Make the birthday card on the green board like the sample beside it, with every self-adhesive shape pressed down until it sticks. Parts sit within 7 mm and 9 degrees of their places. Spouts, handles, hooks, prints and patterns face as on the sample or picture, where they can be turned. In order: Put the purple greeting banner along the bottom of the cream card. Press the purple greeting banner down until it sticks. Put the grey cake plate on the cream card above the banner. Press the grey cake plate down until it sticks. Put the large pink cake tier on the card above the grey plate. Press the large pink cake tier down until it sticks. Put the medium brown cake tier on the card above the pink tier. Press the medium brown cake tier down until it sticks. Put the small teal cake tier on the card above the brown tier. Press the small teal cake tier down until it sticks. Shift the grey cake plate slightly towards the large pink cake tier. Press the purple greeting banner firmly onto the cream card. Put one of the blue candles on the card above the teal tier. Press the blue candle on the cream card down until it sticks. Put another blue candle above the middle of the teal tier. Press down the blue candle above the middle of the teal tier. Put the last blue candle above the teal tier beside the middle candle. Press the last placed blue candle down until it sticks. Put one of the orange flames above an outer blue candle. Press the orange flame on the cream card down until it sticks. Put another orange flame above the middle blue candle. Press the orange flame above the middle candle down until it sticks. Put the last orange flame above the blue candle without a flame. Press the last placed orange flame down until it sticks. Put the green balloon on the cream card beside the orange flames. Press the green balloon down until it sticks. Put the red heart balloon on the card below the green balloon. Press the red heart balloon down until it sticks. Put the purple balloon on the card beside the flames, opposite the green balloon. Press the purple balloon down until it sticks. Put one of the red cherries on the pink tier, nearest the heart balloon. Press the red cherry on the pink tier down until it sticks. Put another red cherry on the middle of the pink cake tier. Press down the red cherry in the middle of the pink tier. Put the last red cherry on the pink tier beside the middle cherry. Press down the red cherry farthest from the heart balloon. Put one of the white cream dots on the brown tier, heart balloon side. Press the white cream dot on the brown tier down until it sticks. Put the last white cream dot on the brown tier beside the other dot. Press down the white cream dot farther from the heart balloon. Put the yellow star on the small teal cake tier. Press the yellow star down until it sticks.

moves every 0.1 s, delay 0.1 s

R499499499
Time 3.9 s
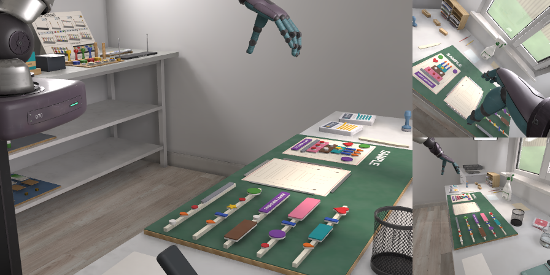C516 R537539580500600500593500463096t515488623i521606624m504606625r487607622l472604602e426460574

Rm500498500
Ri498500500m500481499r500489501l500498501
Ri496500500m500456485r500458494l502476507
Ri495500500m502444462r502436467l506446496
Rm502458456r503448447l507438468
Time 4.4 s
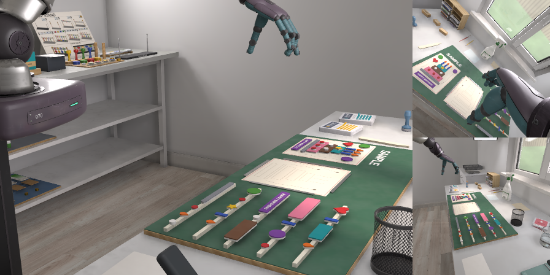C516 R537539580500600500593500463081t515488623i518606624m504562610r488564615l474579609e427460574

Ri498500500m502481468r502475456l504461454
Rl502488462
Rm500498493
Rt500501500i499499500m500500495r500501495l501500494
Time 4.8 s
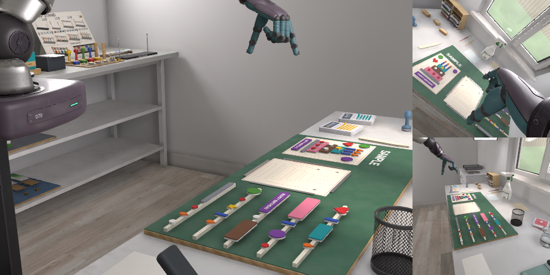C516 R537539580500600500593500463072t515488623i516605624m506544579r490539571l478539563e427460574

R498504494t500511501i499489501
R497512486500501500500t500512501l500500499
R496524474500502500500t500514499i500485496
R495534463500503500500t500512494i500487489
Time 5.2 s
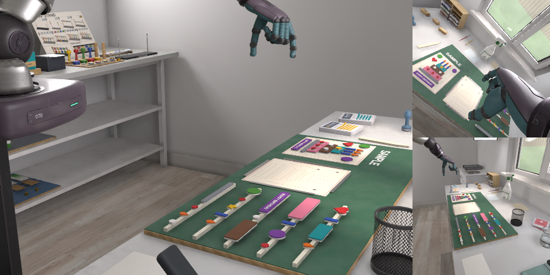C516 R537541578500600500593500463056t515498624i515595625m506544574r490540567l479539560e427460574

R495541456500503500500t500513486i501486483
R494544453500503499500t500511485i501489487
R494545452500503499500t501511488i502490493
R494545452500503499500t501512494i501491498
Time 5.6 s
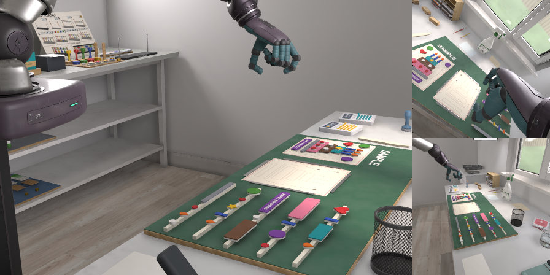C516 R536555563500600500591500459029t516516609i516575608m506544574r490540567l479539560e431462572

R494545451500503500500t500503498i500499499r500500499l500500499
R494546451500503500500t500504499i500496500l501500500
R494546451500503500500
R494546452500503500500
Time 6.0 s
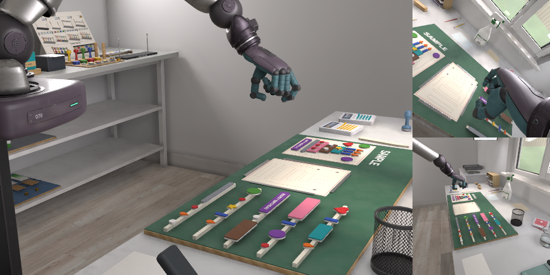C516 R535568550500600500590500457021t516522607i517571608m506544574r490540566l479539559e436464570

R494545451500503500500t501503500
R495545452500503499500t501500500i500498499
R494545451500503499500t501503499i501495498m500500497r500500498l500500498
R495545452500503499500t500499500i500499500m501500500r501500500l499500500
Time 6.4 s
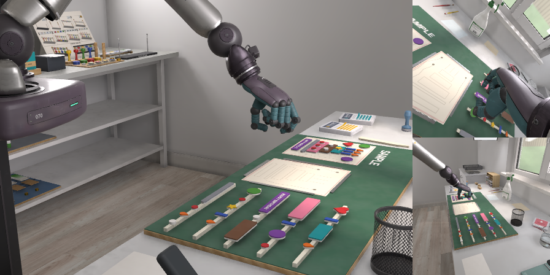C516 R533584533500600500589500454016t517524606i517567607m506544574r490540566l479539559e448470564

R494545452500503500500t500503499i500497499m500500499r500500499l500500499
R494546452500503500500t500500501i500503501m500500502r500500501l500500501
R494545454500503500500
R495544458500503500500
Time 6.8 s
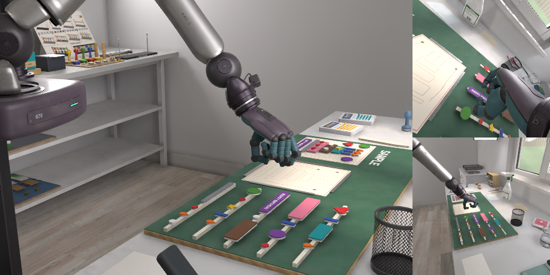C516 R532597520500600500587500451014t517526606i518567607m506543574r490540566l479539559e456475557

R496538467500503500500
R497530477500503499500
R498521488
R498513494
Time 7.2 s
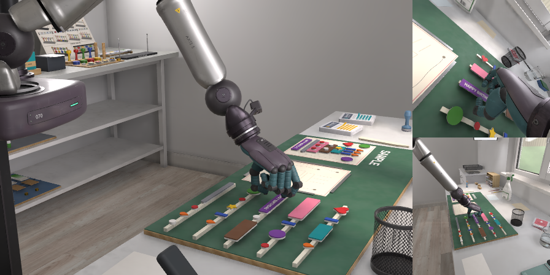C516 R531609510500600500586500448016t517525607i518569608m506544574r490540566l479539559e464483550

R499507497
hold
R499501499
hold
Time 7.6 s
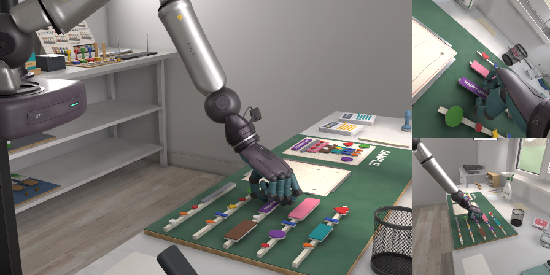C516 R531612509500600500585500448016t517525607i518569608m506544574r490540566l479539559e466486550

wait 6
R498498499
hold
hold
hold
Rt500501500i500499500
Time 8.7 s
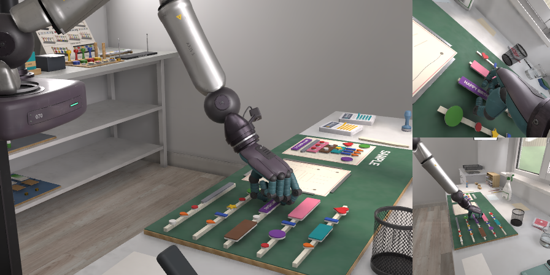C516 R531611509500600500585499448016t517526607i518568608m506544574r490540566l479539559e466486550

R500499500t500505499i500495500
R502499500
Rt500504500i500495500
Ri500495500
Ri500495500
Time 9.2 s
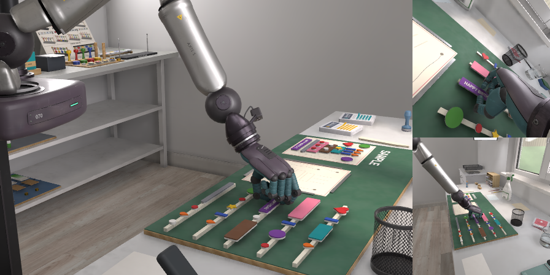C516 R531611509500600500585500448009t517530606i518564608m506544574r490540566l479539559e466486550

Rt500496500i501495500
Rt500499500i500499500
Rt501502499i501498499m500500499r500500499l500500499
Rt501505498i501497497m500500497r500500497l501500497
R499498501i500497498
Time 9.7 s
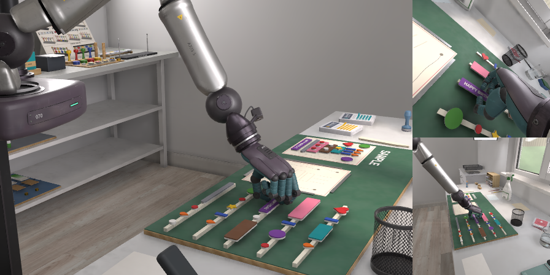C516 R532611509500600500585499448008t517529607i518560608m506544574r490540566l478539559e466487550

R499491502t500504498i500495498m500500497r500500497
R499483505m500500497r500500497l500500498
R499480517m500500497l500500498
R500482532m500500497r500500497l500501498
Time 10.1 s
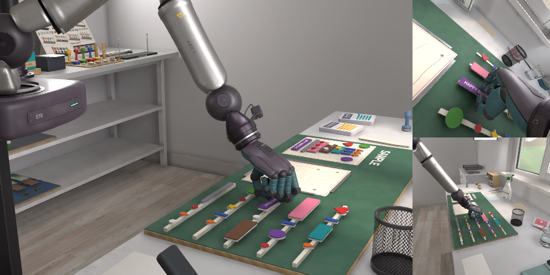C516 R532610510501600500585499448007t518531607i518561608m506544570r490540562l479539556e465485550

R501488548
R501493557m500500497r500501498l500501498
R501496563
R501498565
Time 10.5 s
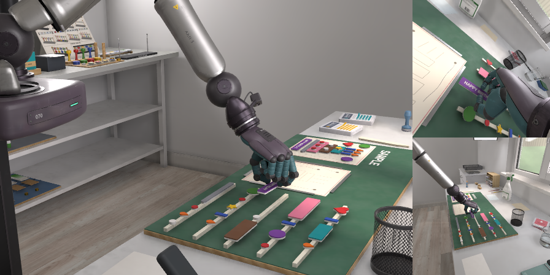C516 R532605522501600500585499448007t518531607i518561608m506544567r490540560l479540554e460483561

R501498566m500501498r500501499l500501499
R501499566
R501499566
R500500565r499501499
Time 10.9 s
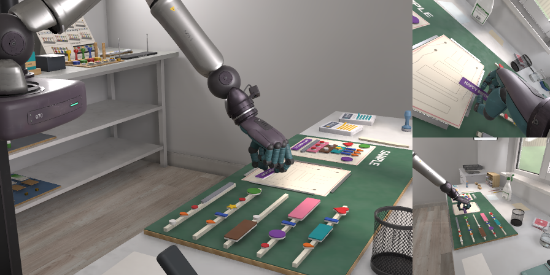C516 R533605542500600500585500448007t518531607i518561608m506544564r490541558l478541552e453488578

R500503560
R500508552
R500515538
R500520524
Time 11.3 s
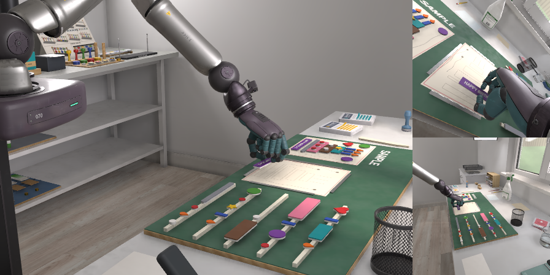C516 R533606562500600500585499448007t518531607i518561608m506545564r490542558l478541552e445495591

R499519513501500500500
R499514506
R499508502
hold
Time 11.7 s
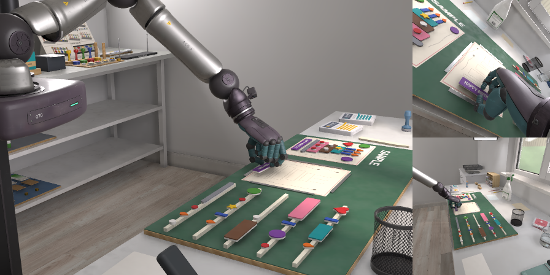C516 R533612568500600500585500448007t518531607i518561608m506545564r490542557l478541552e444501595

hold
hold
R499499499
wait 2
R498499499500498500500
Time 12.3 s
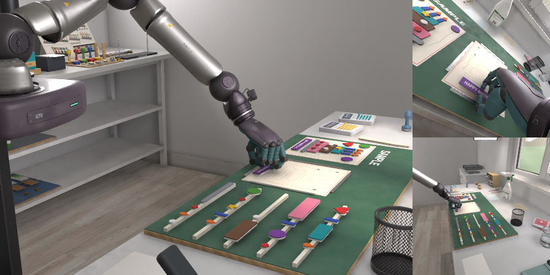C516 R533613568500600500585500448007t518531607i518561608m506545564r490542557l478541552e444502595

R497499499500497500500
R497499499500497500500
R498499499t498503498i501494497
hold
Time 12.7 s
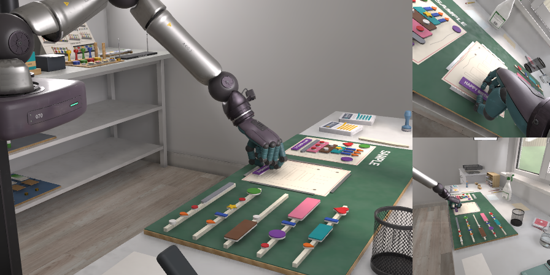C516 R533613568500600500587500450007t518531607i518561608m506545564r490542557l478541552e444501594

hold
Rt500502499i501495498
R499498499t500501499i500498499
R499495499502500504500t501499500i500501500
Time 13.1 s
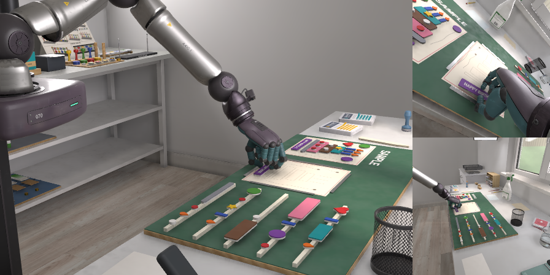C516 R533613568500600500587500450007t517531607i518561608m506545564r490542557l478541552e444500594

R498492500504500507500t500496500i499504500
R491491505506500510500t500494500i499506500
R483492509506500511500t500494501i499508500m500499504r500498503l500499502
R483497510505499509500t500497499m500500506r501497504l501497503
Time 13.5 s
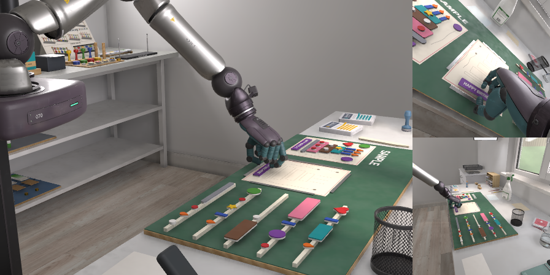C516 R531611569492600505586510450015t517525607i517567609m506544565r490542558l478541552e447494588

R488503507i500502499m500500506r500499506l501497504
R494510502t500500499m500500506r500500505l501498503
R498513500
R498511500m500499503r500500502l500500502
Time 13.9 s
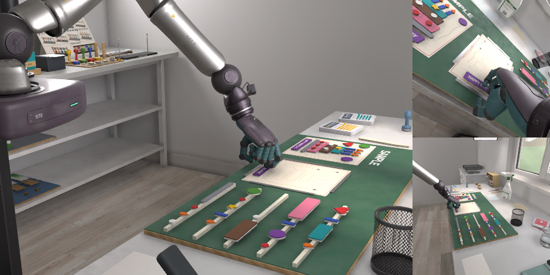C516 R528612571487599508586515451017t517524606i517569607m506544572r490540564l479538557e448493586

Rr500500502
R497508501i499503503m500500501
R497507501500500501500i499503504l500501501
Ri499504505
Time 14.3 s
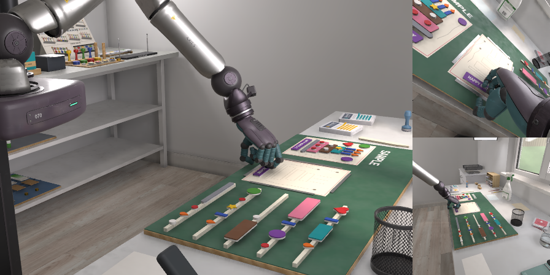C516 R528613571488599508586514451016t517524606i518567604m506543574r490540566l478538558e449494587

Ri499505505l500501501
R496505501t501505500i500500505
R496496501i500499503
R495486498i500498503
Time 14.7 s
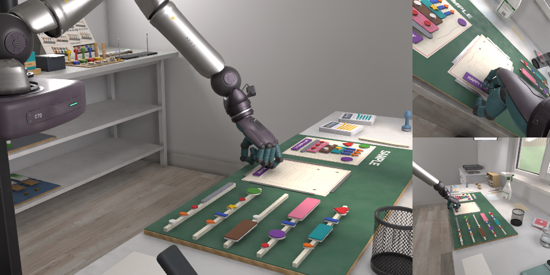C516 R528612571489599507586514451012t517528606i518567606m506544574r490540566l478539559e448494587

R488481486500500501500t500501500i500499501r500500499
R481478469499501498500t500503498i500496498m500500497r500500497l501500498
R473483453498501496500t500507498i501493497
R467490443498501496500t500499500i500500501m500500501r500500501l501500501
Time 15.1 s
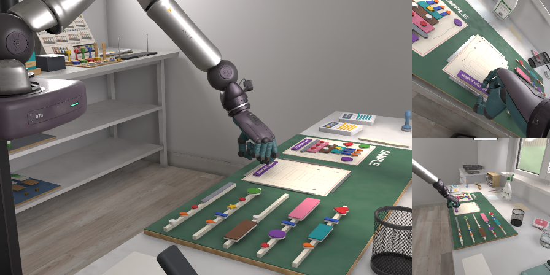C516 R525608566488599507586513451008t518530605i518564607m506544573r490540564l479539558e447489585

R464495438497501496500t500498502m500500502l500500502
R462498435497501496500
R461499435497501496500m500500501
R462500436497501496500t500499500
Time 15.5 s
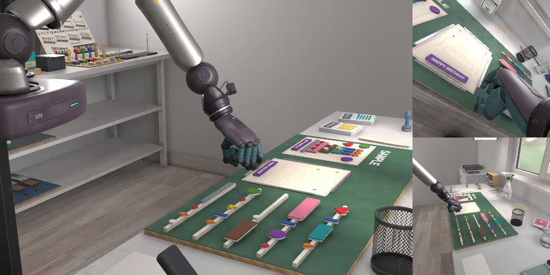C516 R514606547493600504586508450009t518530607i518565608m506543574r490540566l479539560e447481579

R465502441498501496500
R469506449498501496500
R477510462498501496500
R485514476498501497500
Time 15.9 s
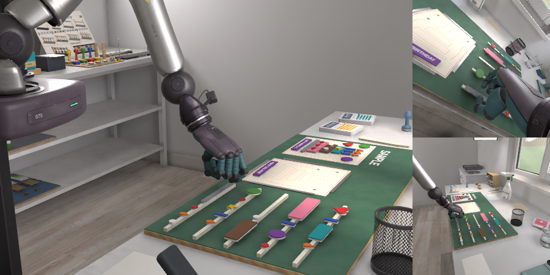C516 R503607527498600502586502448010t518529606i518565608m506543574r490540566l479539560e452477567

R492513487e510516504
R496510494e506513506
Re503508505
R499502499500500499500
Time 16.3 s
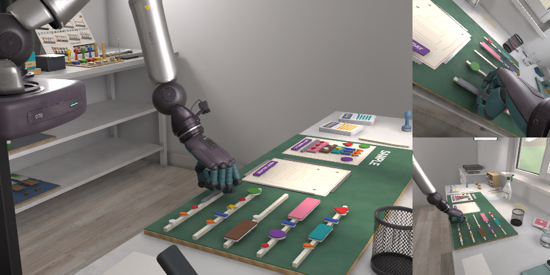C516 R502611524500600500585501448010t518529606i518565608m506543574r490540566l479539560e455481568

hold
hold
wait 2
Rt500505500i501495500
hold
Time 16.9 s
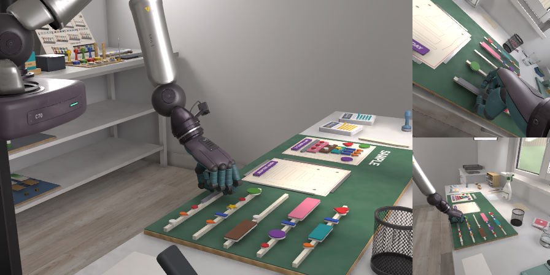C516 R502611524500600500585500448010t518529606i518565608m506543574r490540566l479539560e455481568

Ri500494500
Rt500502500i500494500
Ri500495500
Rt500496500i501494500
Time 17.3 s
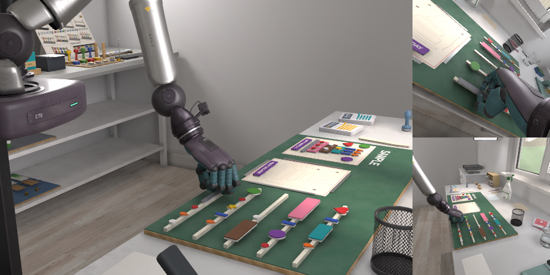C516 R502611524500600500585500448002t518534607i518559608m506543574r490540566l479539560e455481568

Rt500499499i500498499
Rt500502498i501497497m500500498r500500498l500500499
Ri501496497m500500497r500500497l501500497
Rt500504499m500500497
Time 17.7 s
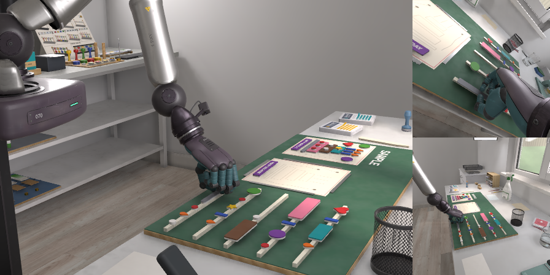C516 R502611524500600500585500448002t518533606i519556608m506543574r490540566l478539560e455481568

Rm500500497r500500497
Rm500500497r500500497l500500498
Rm500500497l500500498
Rm500500497r500500497l500500498
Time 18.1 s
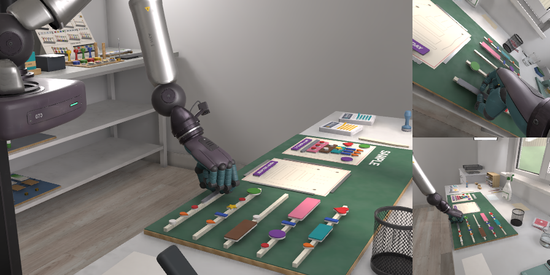C516 R502611524500600500585500448001t518534607i519556608m507543569r490540562l479539556e455481568

Rm500500497l501501498
hold
Rm500501498r500501498l500501498
hold
R500496500
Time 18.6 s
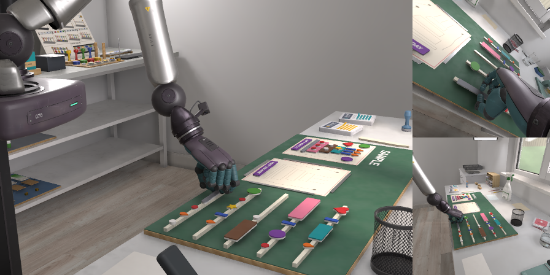C516 R502611524500600500585500448002t518534607i519556608m507544565r490541558l479541553e455481568

R501487501m500500499r500501499l500501499
R508482509
R518480520501500501500
R531485533501500503500
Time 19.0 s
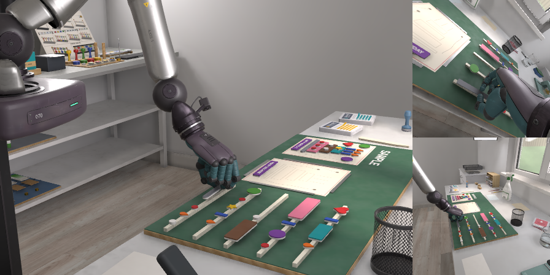C516 R503608525500600500585500448002t518534607i519556608m507544565r490541557l478541552e453479568

R541490543502500504500
R547494550502500504500
R549497553502500503500
R550498555502500503500
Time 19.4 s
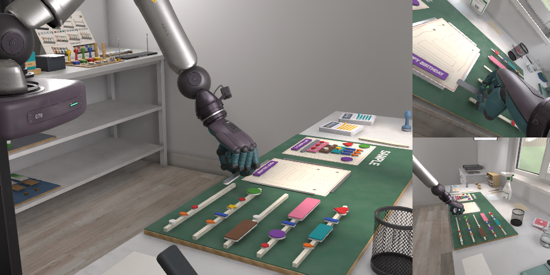C516 R516605538496600502585504448002t518534607i519556608m507544565r490542557l478541552e450479574

R550499555503500503500
R548501552503500503500
R543505547503500503500
R534511538502500503500
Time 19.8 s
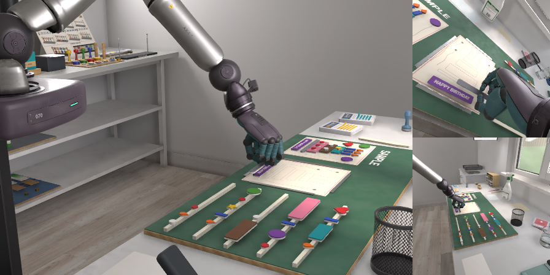C516 R531605555492600505585509448002t518534607i519556608m507544565r490542557l478541552e450487580

R523518526502500503500
R513520515
R506517506
R502510502
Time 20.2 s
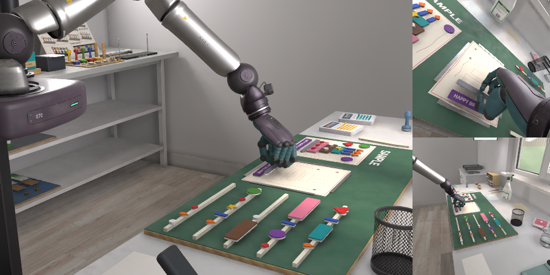C516 R539611564489599506584513448002t518534607i519556608m507544565r490542557l478541552e454496582

hold
R500501500t501504497r499501500
hold
hold
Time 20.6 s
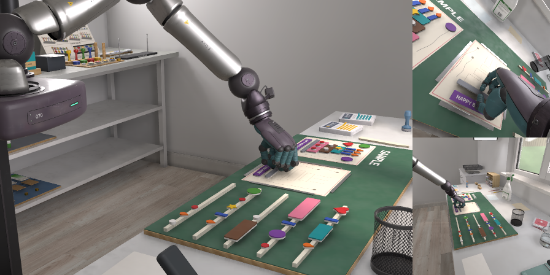C516 R539613564489599507584513448002t518534607i519556608m507544565r490542557l478541552e455498582

hold
R497500500500502500500
R496501500500505500500
hold
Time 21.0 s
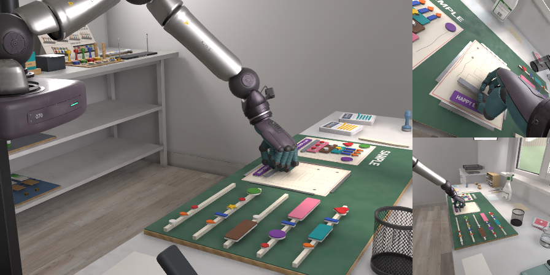C516 R539613564489599507584513447002t518534606i519556609m507544565r490542557l478541552e455498582

hold
hold
hold
R497500500500497500500
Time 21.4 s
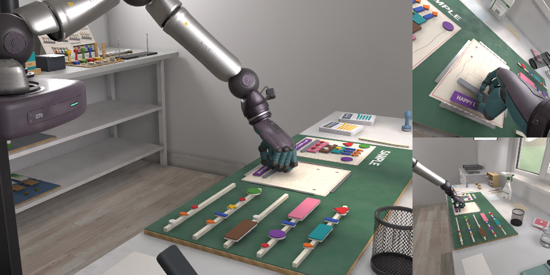C516 R539613564490599507582513444002t518534606i519556608m507544565r490542557l478541552e454499584

R496499501500495500500
R496499501500495500500
hold
R497500501500498500500t500501499
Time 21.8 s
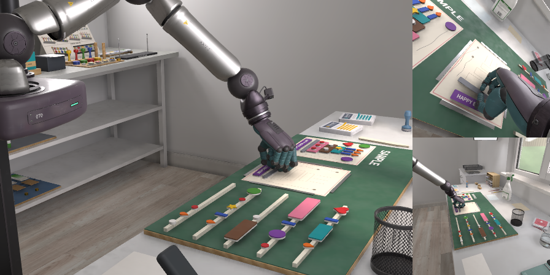C516 R538613564489599507584513448000t519536605i519554607m507544565r490542557l478541552e454498583

Rt499501500i500497499
Rt499502502i500499501m500499510r500498509l501498508
Rt499503502
hold
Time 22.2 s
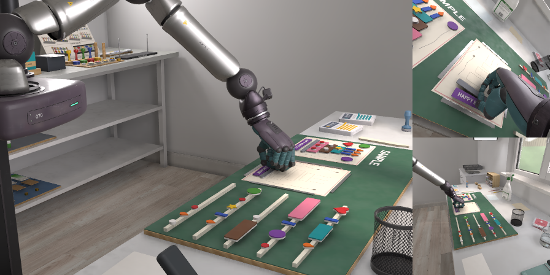C516 R538613565489599507585513449000t518538605i519552607m507543569r490541562l479540556e454498583

Rt500494501i499509500
R499499499t500487501i498515500
R499498499t500484502i498514500
R499494499501500501500t500485502
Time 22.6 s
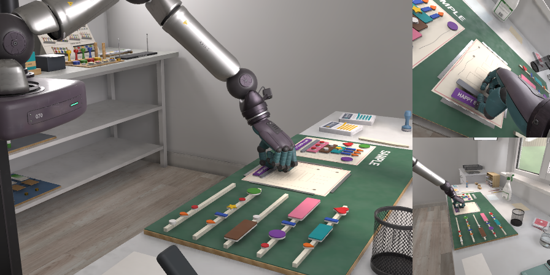C516 R538613565489599507585513449007t517531606i518562607m507543574r490540566l479539560e454498583

R497490500501500502500t500495500
R489490506502500503500t500502499
R481492512
R481499512502500502500
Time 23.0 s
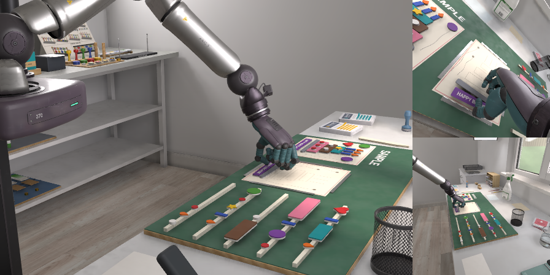C516 R537611565487599508585515449016t517524607i517567608m507543574r490540566l479539560e454496582

R487504508
R494510502t500501500
R498513500
R499510500
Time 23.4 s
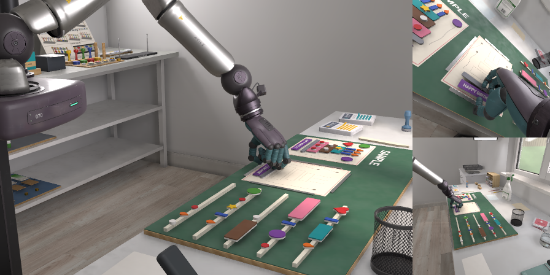C516 R533612568486599509584517449014t517526607i517566607m507543574r490540566l479539560e452494583

R498509500
Ri499503504
Ri499504505
Ri499505506
Ri499506506
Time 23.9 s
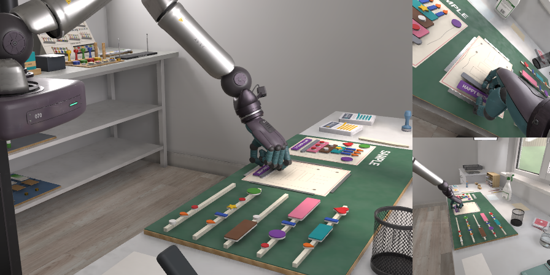C516 R534613567487599509585515449012t517527607i518564604m507543574r490540566l479539560e453495583

R496505501t499494500i497514506
R496496501i497516506
R497486498i497517506
R501481482499500501500i498515505
R506480463498500499500i498511502
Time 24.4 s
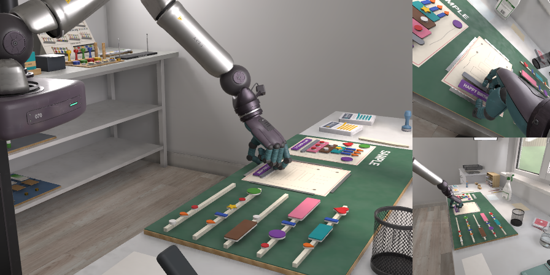C516 R533611568487599509585516449022t517521607i516573608m507543574r490540566l479539560e452494583

R509484444498500497500i501497498
R511489433498500496500i501492497
R512494427498500496500
R512497424498500496500i501495499
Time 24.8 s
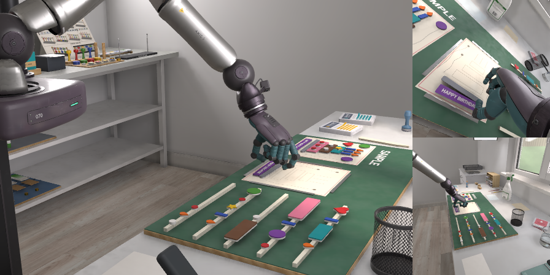C516 R536606554489599507585513449025t516520607i516578609m507543574r490540566l479539560e455489576

R512499424498500496500
R512499423497501496500
R513499424497500496500
R513499425497500496500
